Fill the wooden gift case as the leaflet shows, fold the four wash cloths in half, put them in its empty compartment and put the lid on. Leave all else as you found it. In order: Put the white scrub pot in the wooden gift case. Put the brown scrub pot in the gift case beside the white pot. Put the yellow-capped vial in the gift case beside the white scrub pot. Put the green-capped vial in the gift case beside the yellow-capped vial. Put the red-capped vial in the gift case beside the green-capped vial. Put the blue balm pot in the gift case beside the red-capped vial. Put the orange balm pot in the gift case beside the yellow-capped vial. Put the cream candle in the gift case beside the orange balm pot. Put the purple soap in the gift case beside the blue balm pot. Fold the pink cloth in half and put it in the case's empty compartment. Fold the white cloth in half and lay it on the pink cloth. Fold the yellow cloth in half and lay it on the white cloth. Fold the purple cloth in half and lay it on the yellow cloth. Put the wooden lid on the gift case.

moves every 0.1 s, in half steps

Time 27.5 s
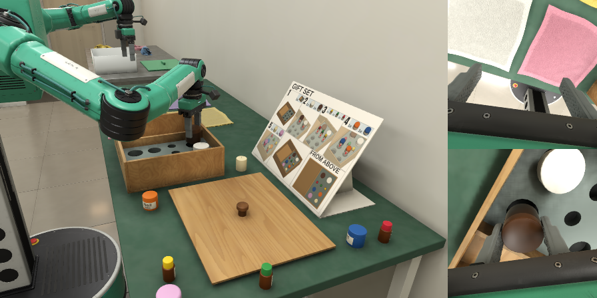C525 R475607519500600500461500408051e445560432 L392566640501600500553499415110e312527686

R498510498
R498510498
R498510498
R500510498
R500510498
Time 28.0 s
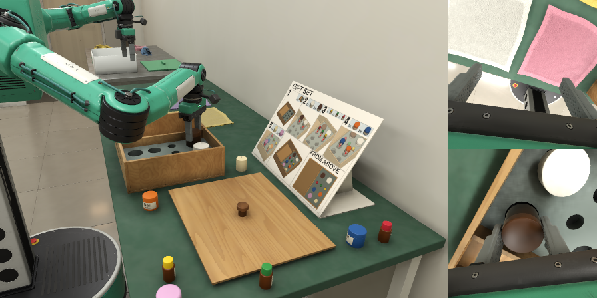C525 R475610519500600500461500408051e445561432 L392566640501600500553499415110e312527686

R498510498
R498510498
R498508498
R498508498
R498508500
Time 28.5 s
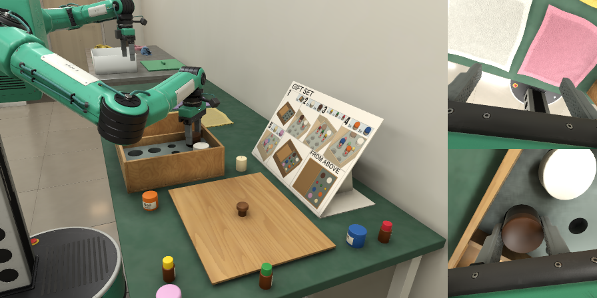C525 R475613519500600500461500408051e444562431 L392566640501600500553499415110e312527686

R498508500
R498506498
R498504498
R498504498
hold
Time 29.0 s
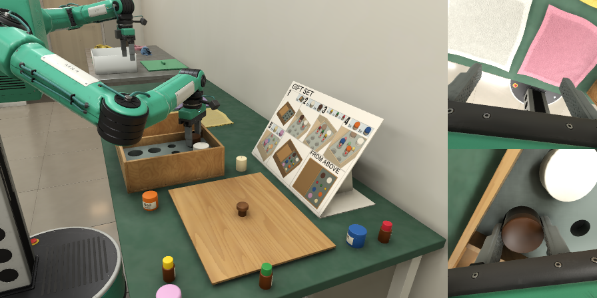C525 R475615519500600500461500408051e444563432 L392566640501600500553499415110e312527686

R498498498
hold
hold
hold
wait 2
R498498498500500500511
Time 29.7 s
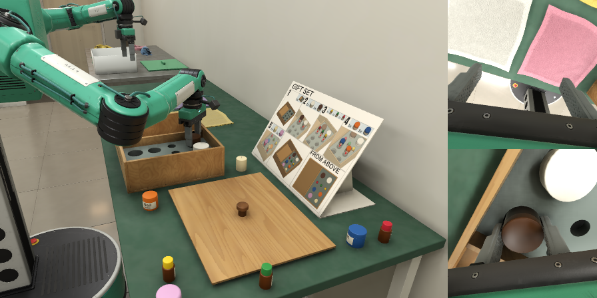C525 R475615519500600500461500408051e444563432 L392566640501600500553499415110e312527686

hold
hold
hold
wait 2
R500480500
R500456500
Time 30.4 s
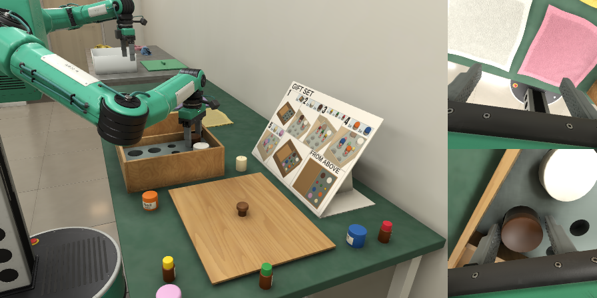C525 R475614519500600500461500408062e444562432 L392566640501600500553499415110e312527686

R500432496
R499424484
R498436452
R499454418500500500497
R499476398
